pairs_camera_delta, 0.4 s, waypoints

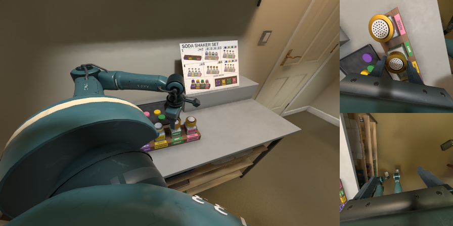R 522 158 167, 0 77 64, 59 52 -62, 110. L 26 45 551, 3 69 72, -37 68 -64, 52. Base. Head 54 40. Camera 509, 0 -77 -64

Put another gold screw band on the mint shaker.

R: position x=+0 y=+0 z=+0 | L: position x=+2 y=+0 z=+5 rotation rx=-5.3 ry=-1.3 rz=+1.7 grip=-10 | base forward=+0 left=+0 turn_left=+0.0 | head pan=-0.1 tilt=+0.0
